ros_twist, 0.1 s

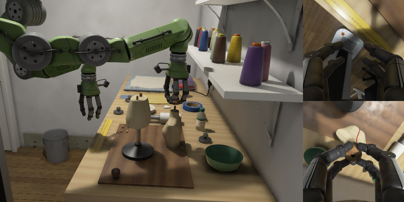R 668 -40 1106, 0 0 -100, -26 97 0, 5, tips 22 -8 143, 18 14 145, -18 14 145, -18 -15 146. L 333 80 1002, 0 -1 -100, 50 -87 1, 39, tips 18 27 147, 18 -27 146, -18 -27 146, -18 27 147. Base. Camera 460 -918 1410, 12 94 -33, 99 -12 4

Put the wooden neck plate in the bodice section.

right_twist: {linear: {x: 0.000, y: -0.005, z: 0.000}, angular: {x: 0.00, y: 0.00, z: 0.00}}
right_gripper: {position: 0.000}
right_thumb: {thumb_x: 0.000, thumb_y: 0.000, thumb_z: 0.000}
right_index: {index_x: 0.000, index_y: 0.000, index_z: 0.000}
right_middle: {middle_x: 0.000, middle_y: 0.000, middle_z: 0.000}
right_ring: {ring_x: 0.000, ring_y: 0.000, ring_z: 0.000}
left_twist: {linear: {x: -0.001, y: -0.007, z: 0.001}, angular: {x: 0.00, y: 0.00, z: 0.00}}
left_gripper: {position: 0.039}
left_thumb: {thumb_x: 0.000, thumb_y: 0.000, thumb_z: 0.000}
left_index: {index_x: 0.000, index_y: 0.000, index_z: 0.000}
left_middle: {middle_x: 0.000, middle_y: 0.000, middle_z: 0.000}
left_ring: {ring_x: 0.000, ring_y: 0.000, ring_z: 0.000}
cmd_vel: {linear: {x: 0.000, y: 0.000}, angular: {z: 0.00}}
